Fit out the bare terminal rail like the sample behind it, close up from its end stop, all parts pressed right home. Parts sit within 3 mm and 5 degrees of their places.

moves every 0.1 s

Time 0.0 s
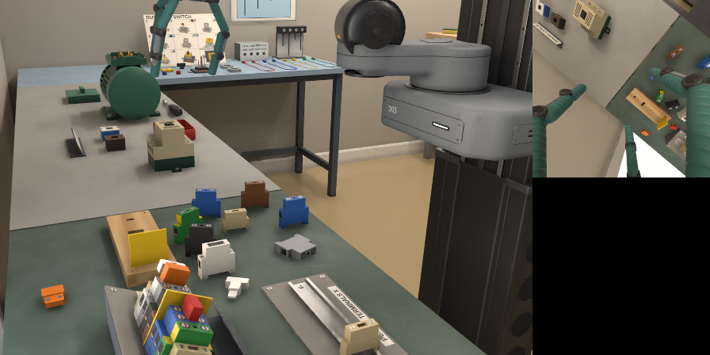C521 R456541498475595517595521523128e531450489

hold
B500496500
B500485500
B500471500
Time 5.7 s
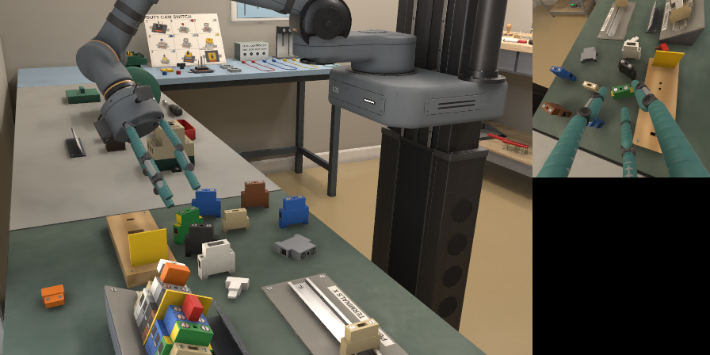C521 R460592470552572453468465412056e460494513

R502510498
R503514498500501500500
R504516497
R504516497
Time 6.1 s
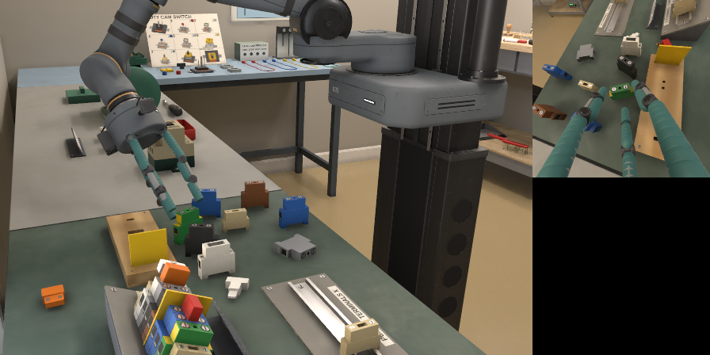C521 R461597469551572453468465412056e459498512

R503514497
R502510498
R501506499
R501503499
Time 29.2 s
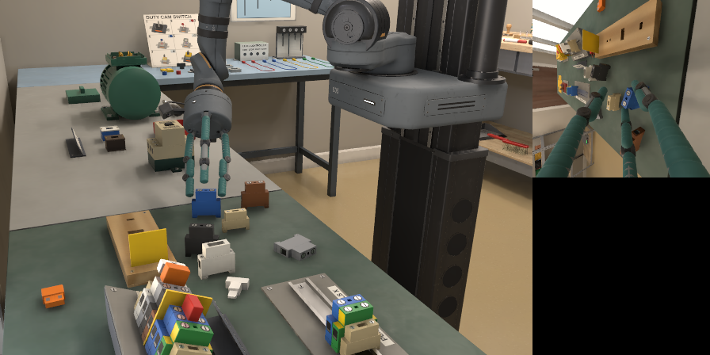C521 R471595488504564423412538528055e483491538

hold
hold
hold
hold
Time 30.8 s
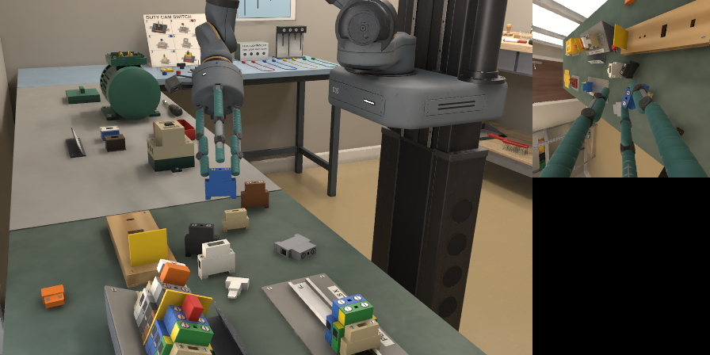C521 R481579471509565425410538523047e493475523

R526497456499495500500e517497466
R526498456500495500500
R526499456500495500500
R526500456500495500500
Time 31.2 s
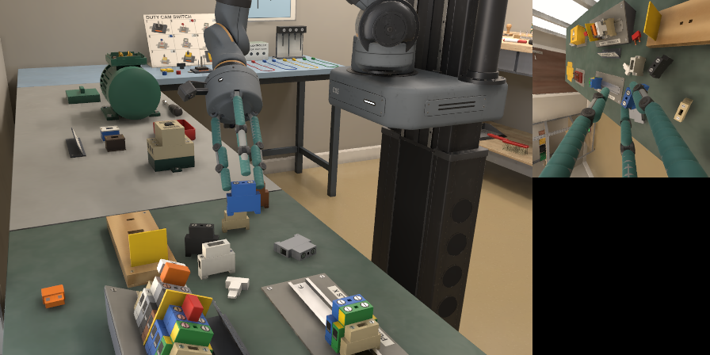C521 R492578452515565426409538515047e500474508

R526501456500495500500
R526500456500495500500
R526500456499496500500
R526500457499496500500
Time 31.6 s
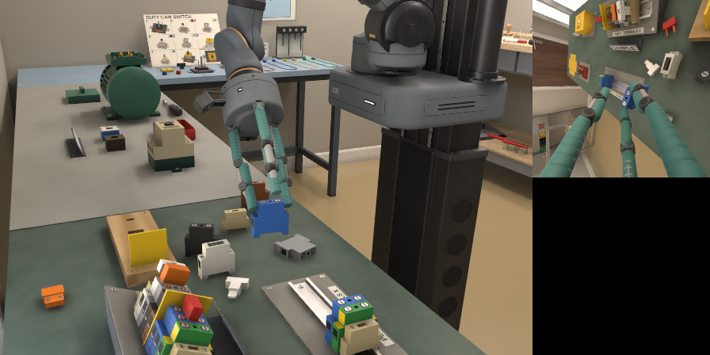C521 R502579435520565427408538510047e506474493

R526501456499495500500
R526502455500495500500
R526503455500495500500
R526505457499496501500
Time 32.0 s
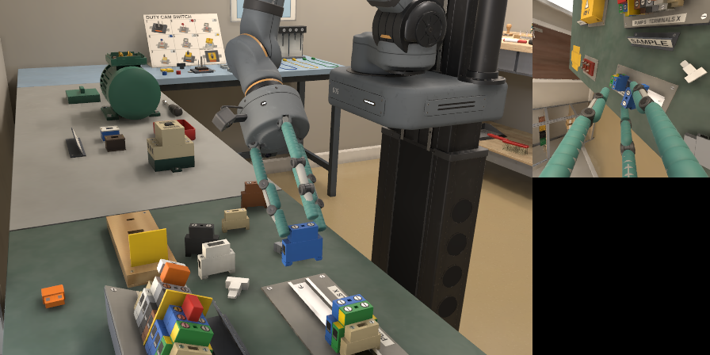C521 R513580416526565429408539502047e514476479

R524509460499496501500
R520513465499497500500
R515516473499498500500
R511516481499498500500
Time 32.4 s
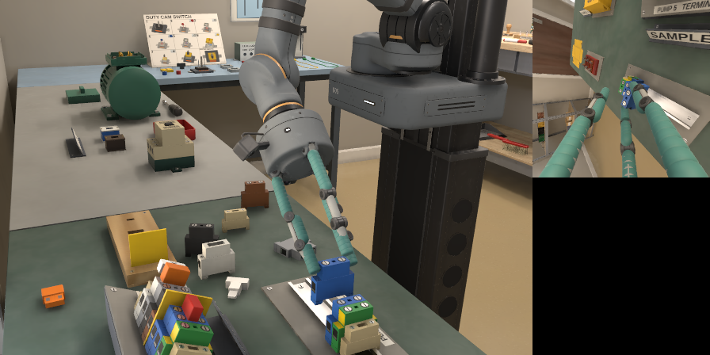C521 R523586400530564430408539497047e519483467

R506512489
R502508495
R500505499
hold
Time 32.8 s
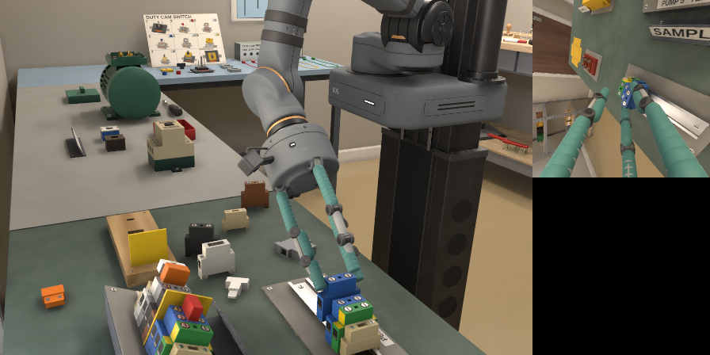C521 R524589398530564429408539496047e519487464

hold
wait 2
R501502499
R501505498500499501500
R502508497
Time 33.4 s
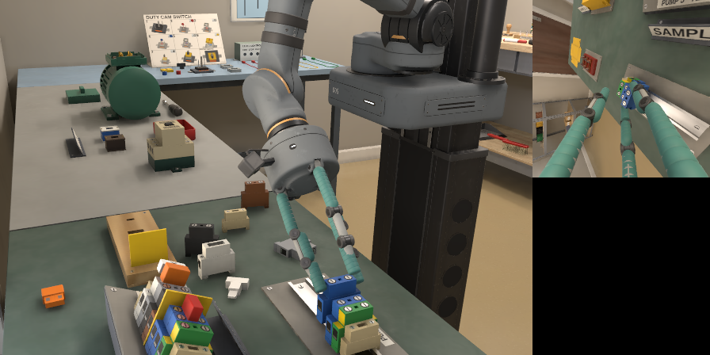C521 R524590397530564429408538496047e519487463

R503509496
R502510497
R501510498501500501500e504510498
R500510499502500501500e504507498
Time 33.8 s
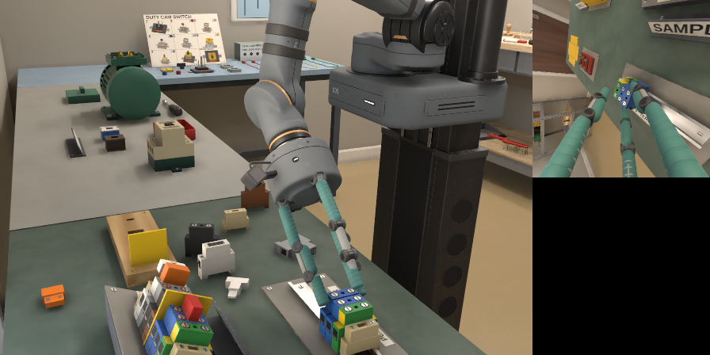C521 R525594396530564430408538495047e519491462

R500512500
R500514500502500502500
R500515500503500502500
hold
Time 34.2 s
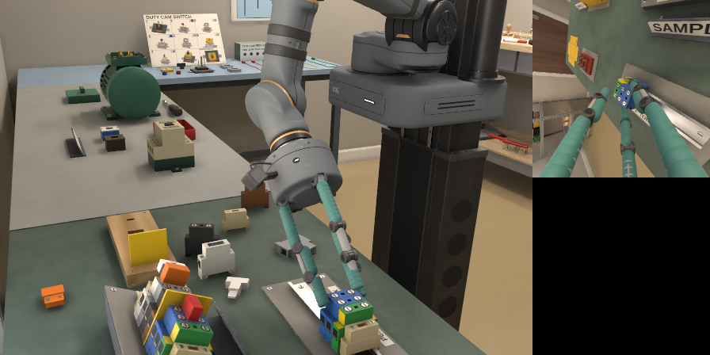C521 R525594396530565430407538496047e520492461

hold
R500513500
R500511500502500501500
R500507500
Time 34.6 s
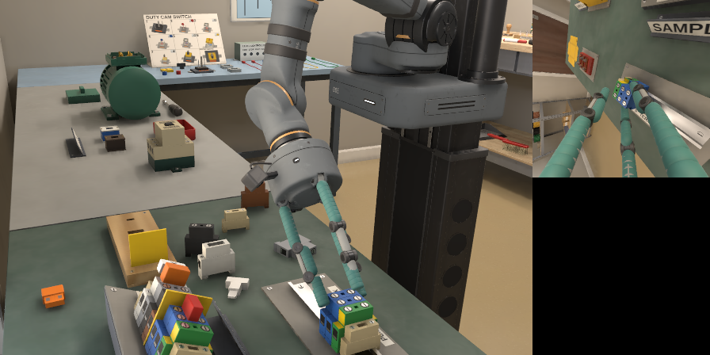C521 R525594396530565430407538496047e520492461

R500504500501500501500
R500502500500500500500
R500500500500499500510
R500500500500500500509
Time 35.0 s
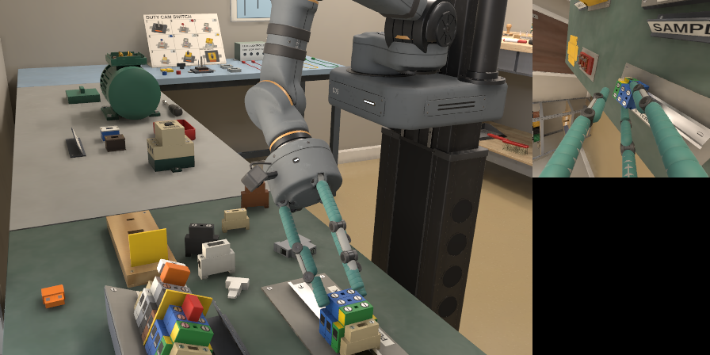C521 R525594396530565430407537495049e520491462

hold
R500499501
hold
R499500500
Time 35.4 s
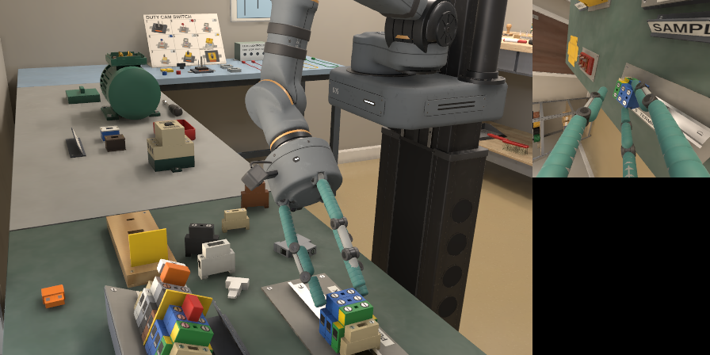C521 R525594396530565430407538496056e520491462

hold
hold
hold
R500497501
R499492503
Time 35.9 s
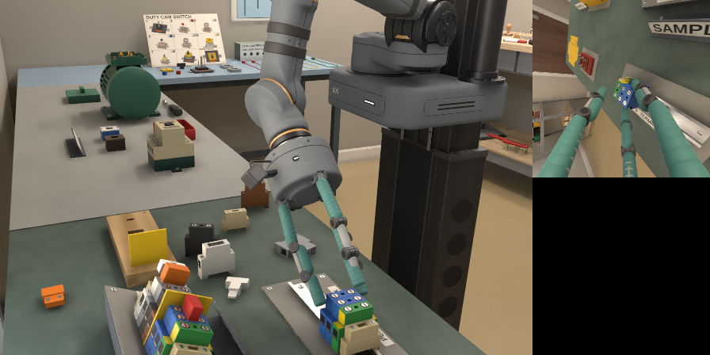C521 R525593396530565430407538496056e520490462

R496486506500499501500
R492482508501498501492
R483484510503497502500
R474489512504496504500
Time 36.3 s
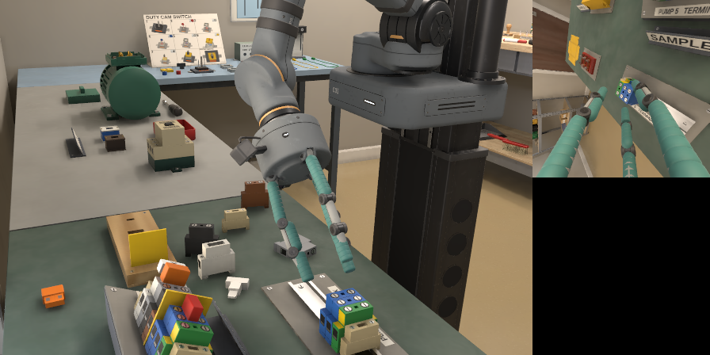C521 R520586400530568433407535494056e519484465

R464497513506493505500
R457503513508491506500
R451507513510490507500
R450509513510490508500
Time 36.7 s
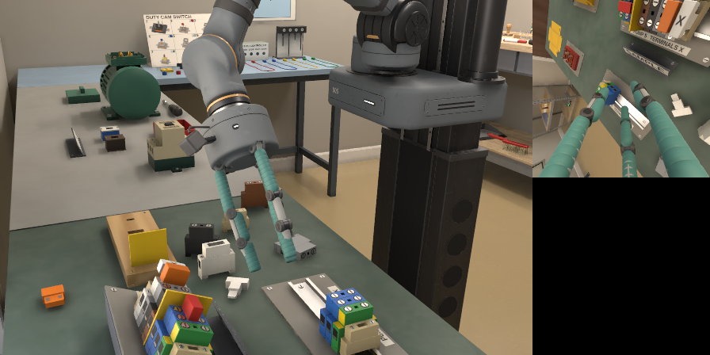C521 R501588406531578446405528485048e508482467

R451509513509490508500
R451509514509490508500
R451509514510489507500
R452509513510489506500
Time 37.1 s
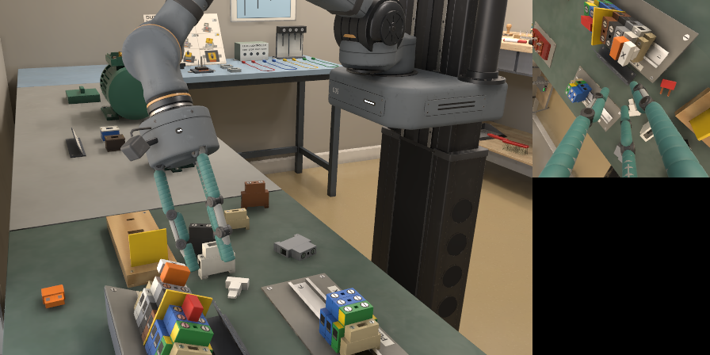C521 R480591412531588463406521473048e496488467

R456509512509490506500
R462508510507492505500
R472505507505494504500
R482502504503496503500
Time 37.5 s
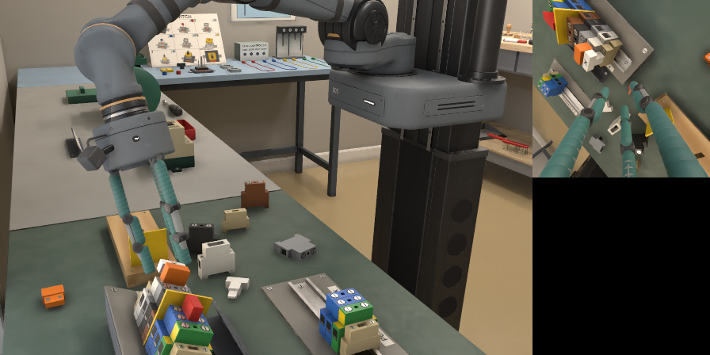C521 R465594416529593476409519464048e486499467

R492501501
hold
hold
hold
hold
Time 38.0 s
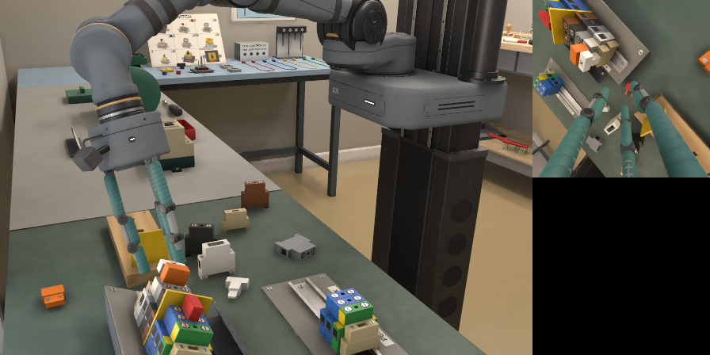C521 R464595416528593476409518463048e485501467

R500503500
R500506500
R501511499
R502514498499500500500
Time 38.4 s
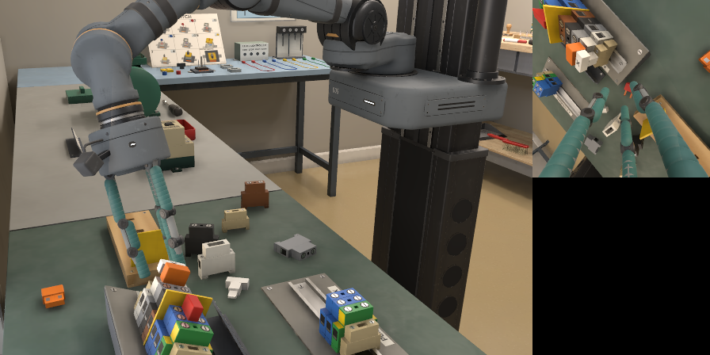C521 R464596416528593476409518463048e485502467

R503518498
R502519499
R502516498
R501511498
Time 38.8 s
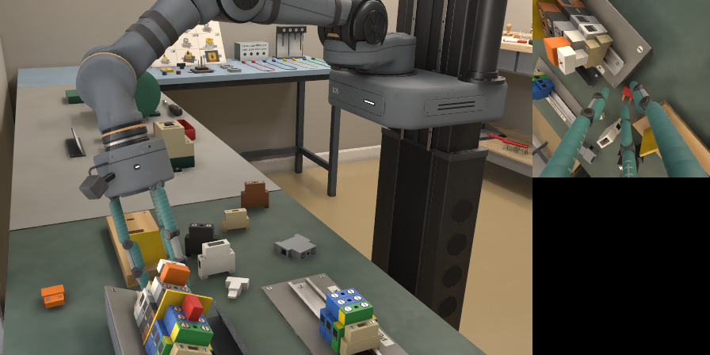C521 R466604415528593476409518463048e485507466

R501507499
R500504500
hold
hold
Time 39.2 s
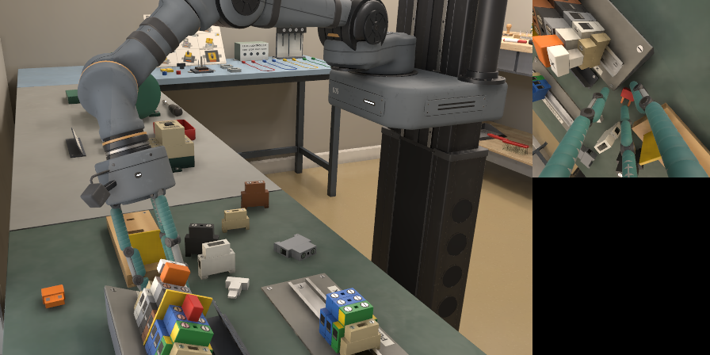C521 R466607415528593476409518463048e484508465

R500500500500501500477
hold
R501500500500500500500
hold
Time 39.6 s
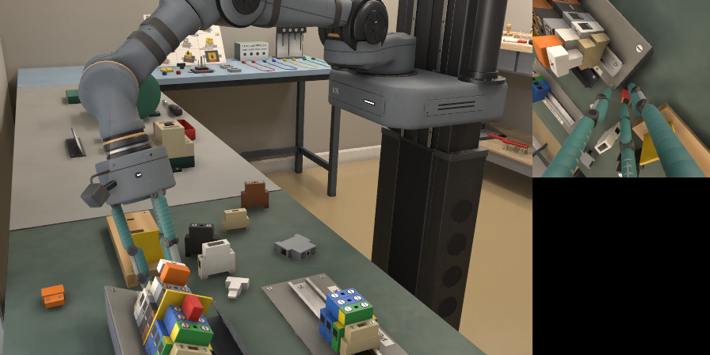C521 R466607415528593475409518464038e485508465

hold
hold
hold
hold
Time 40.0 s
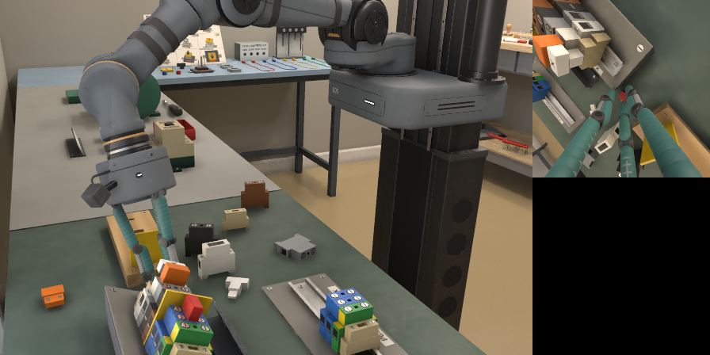C521 R466607415528593475409518464025e485508465

hold
hold
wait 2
R501500501
R502500503
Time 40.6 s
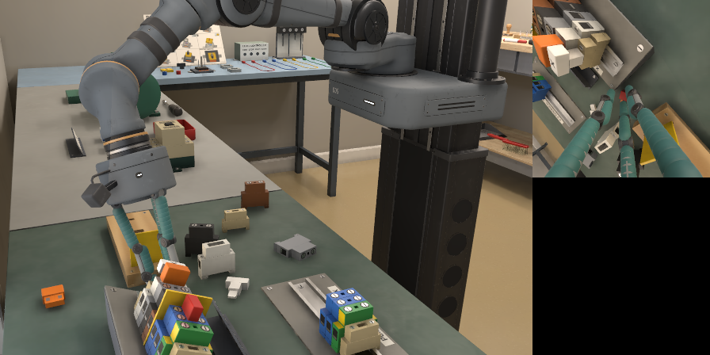C521 R466607415528593475409518464025e485508465

R503500504
R503500504
R503500503
R502499502
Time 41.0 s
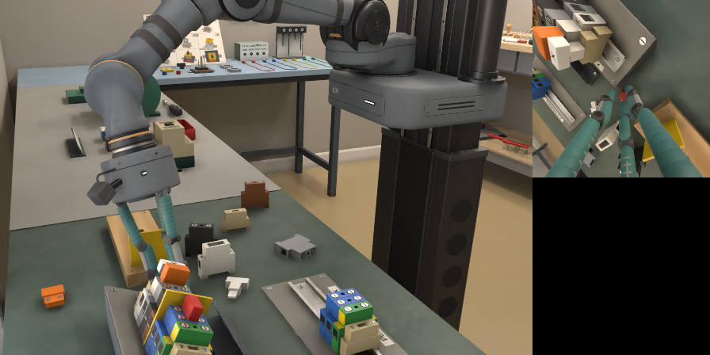C521 R467607417528593475409518464025e485505466

R501498501
R501494501500499500500
R501491501500497501517
R500489500499494502500
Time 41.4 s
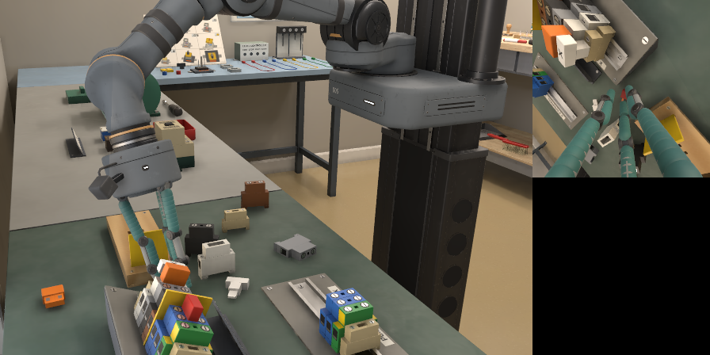C521 R468604417528593476409517462026e486503466

R500489500498490504500
R499491501497485506500
R499494500496481508500
R499496500495478509500
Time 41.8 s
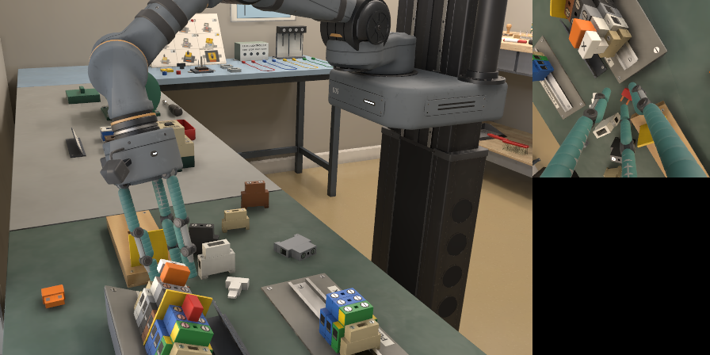C521 R467600417525594477418508443042e488499466

R500497500495476510500
R500498500495475510500
R500498500496475510500
R499498500496475510500
